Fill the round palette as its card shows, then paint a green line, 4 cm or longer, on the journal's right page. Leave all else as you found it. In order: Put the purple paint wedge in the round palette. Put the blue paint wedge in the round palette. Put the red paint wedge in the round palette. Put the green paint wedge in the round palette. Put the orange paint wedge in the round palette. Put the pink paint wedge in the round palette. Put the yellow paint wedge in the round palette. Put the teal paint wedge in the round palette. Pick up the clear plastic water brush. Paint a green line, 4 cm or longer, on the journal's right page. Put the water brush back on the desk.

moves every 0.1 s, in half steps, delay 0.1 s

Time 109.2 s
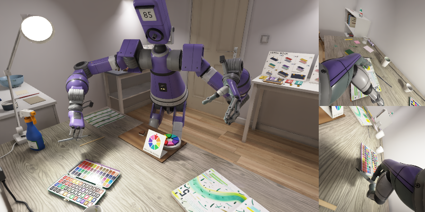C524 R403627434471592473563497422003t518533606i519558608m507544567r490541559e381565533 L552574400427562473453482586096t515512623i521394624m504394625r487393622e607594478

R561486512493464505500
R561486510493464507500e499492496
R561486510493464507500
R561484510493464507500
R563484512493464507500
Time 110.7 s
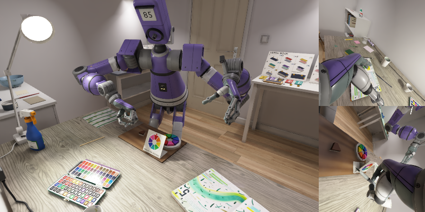C524 R467614443507578438600499510003t518533606i519558608m507544567r490541559e386573515 L552574400427562473453482586096t515512623i521394624m504394625r487393622e607593478

R603486516490466498500
R605486516490466498500
R603492514492466498500
R603502514493468497500
R605512514493468497500e560528432
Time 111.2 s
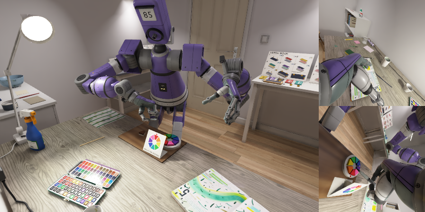C524 R500611447531572438590500544003t518533606i519558608m507544567r490541559e398581496 L552574400427562473453482586096t515512623i521394624m504394625r487393622e607593478

R599520513493472497500e562526441
R593528512493474495500
R579538511495478495500i500496498r500500501
R553550508496484497500
R526558505498492500500t500503499m500500499r500501500
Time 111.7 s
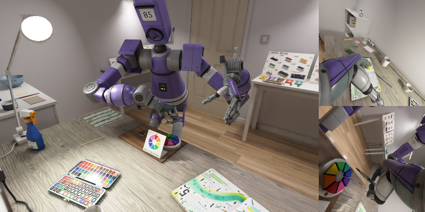C524 R522618450546567442579500562003t518533607i518558608m507544567r490541560e414589485 L552574400427562473453482586096t515512623i521394624m504394625r487393622e607593478

R510556502i501496498r500501499
R502542500t500502499i501497498
R500526500m500500501
Rt499502499r500499501
Ri500497499
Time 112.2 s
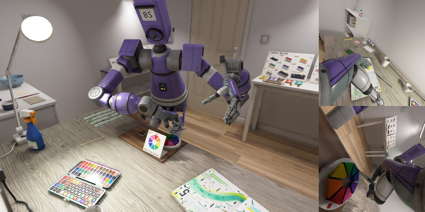C524 R524630450547567443577500563003t518533607i519558607m507544567r490542559e416593487 L552574400427562473453482586096t515512623i521394624m504394625r487393622e607593478

hold
hold
hold
hold
R500498500
hold
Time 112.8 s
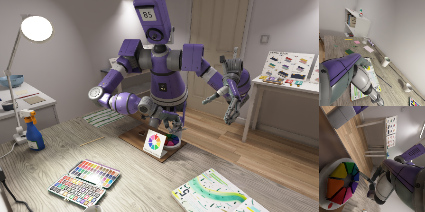C524 R524630450547567443577500563003t517533607i518558608m507544567r490541560e416593487 L552574400427562473453482586096t515512623i521394624m504394625r487393622e607593478

hold
hold
R497512504
R497522507
R497526506
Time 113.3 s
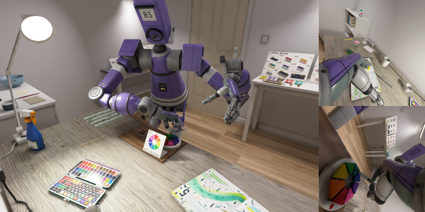C524 R524632451547567443577500563003t517533607i518558608m507544567r490541560e415594488 L552574400427562473453482586096t515512623i521394624m504394625r487393622e607593478

R498522502
R496514501
R494506501
R497502504
R503500507
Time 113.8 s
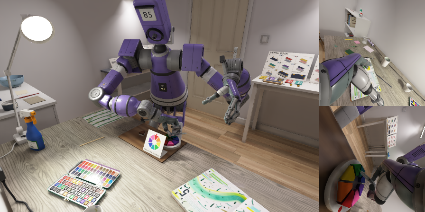C524 R523635452547567443577500563003t517533607i518558608m507544567r490541560e415595489 L552574400427562473453482586096t515512623i521394624m504394625r487393622e607593478

R507500505
R510498500
R507498493
R502500488
R496500489
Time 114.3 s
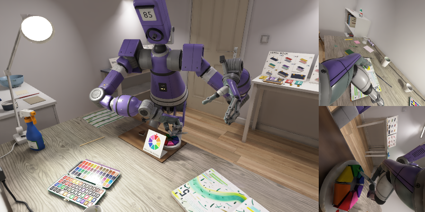C524 R525635451547567443577500563003t517533607i518558608m507544567r490541560e416595488 L552574400427562473453482586096t515512623i521394624m504394625r487393622e607593478

R493500495
R496500501
R498498508
R500490508
R502480502
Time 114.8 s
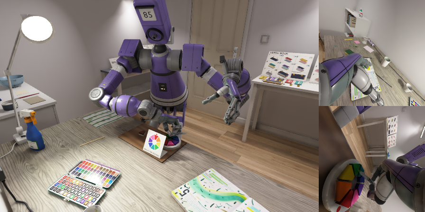C524 R524633451547567443577500563003t517533607i518558608m507544567r490541560e415595488 L552574400427562473453482586096t515512623i521394624m504394625r487393622e607593478

R500470500
R500458500
R500442498
R500432500
R500456500
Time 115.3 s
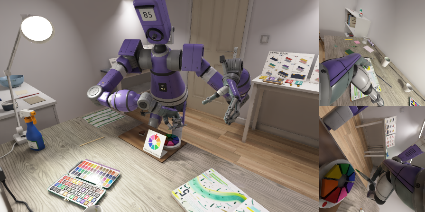C524 R524621451547567443577500563003t517533607i518558608m507544567r490541560e414590485 L552574400427562473453482586096t515512623i521394624m504394625r487393622e607593478

R500486500
R500498500
hold
Rt501502499 B500501501
B504505510
B511512526
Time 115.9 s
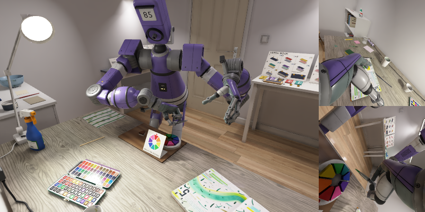C524 R524619451547567443577500564003t517533607i518558608m507544567r490541560e415589483 L553574400427562472452482586096t515512623i521394624m504394625r487393622e608593479

B518521543
B523527553
B524529557
B523527554
B518522543
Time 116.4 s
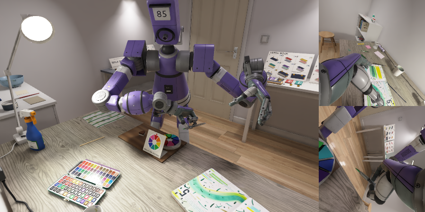C524 R553619441557567453563500578003t517533607i518558608m507544567r490541560e438589451 L591574396434562458436482575096t515512623i521394624m504394625r487393622e628594484

B512514528
B504505511
hold
hold
hold
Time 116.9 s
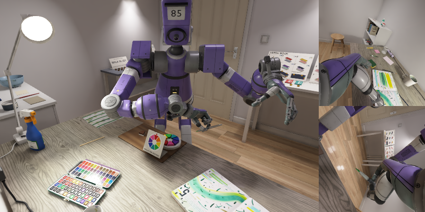C524 R559619440560567456559500581003t517533607i518558608m507544567r490541560e445589444 L600573397436562455433482572096t515512623i521394624m504394625r487393622e633594486

hold
hold
hold
R498500481500504500500
R496500458500510500500
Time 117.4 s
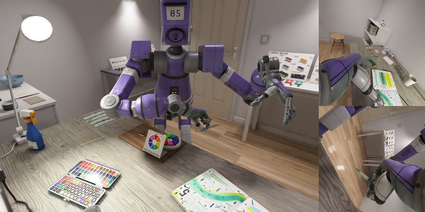C524 R559619438559567456560500580003t517533607i518558608m507544567r490541560e445589444 L600574397436562455433482572096t515512623i521394624m504394625r487393622e633593486

R492500433500516500500
R488502414500522500500
R486508402502526500500
R487514398502530500500
R489524400500534502500
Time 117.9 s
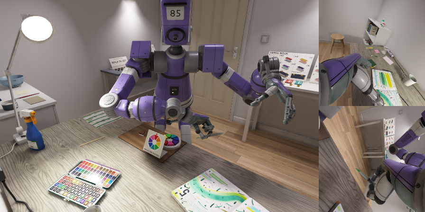C524 R556621414548568445575499566003t517533607i518558608m507544567r490541560e445588443 L600574397436562455433482572096t515512623i521394624m504394625r487393622e633593486

R489532400500538502500
R490534402500538500500
R491534400500538500500t501503498
R491532407500536500500i501496498m500500499r500501499
R493528411500536500500t500504498i501495498m500500498r500501498
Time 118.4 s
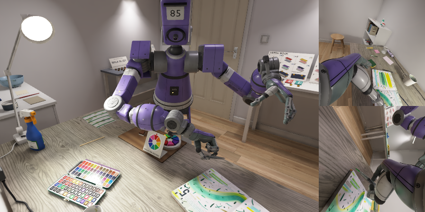C524 R553629389529569433592500539003t518533607i518558608m507544567r490541560e453592443 L600574397436562455433482572096t515512623i521394624m504394625r487393622e633593486

R491524419500534500500
R494518427500530500500m500500498
R495514440500526502500r500500499
R498510455500520502500
R498504477500512500500
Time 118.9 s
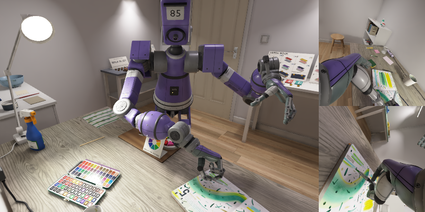C524 R550634369509570429599500512003t517533607i519557608m507544565r490542558e463594442 L600574396436562455433482572096t515512623i521394624m504394625r487393622e633593486

R499500494
R500500500t500502499i500497498m500500501r500500501
Rm500500502
R502502500r500500502
R500514500m500500502
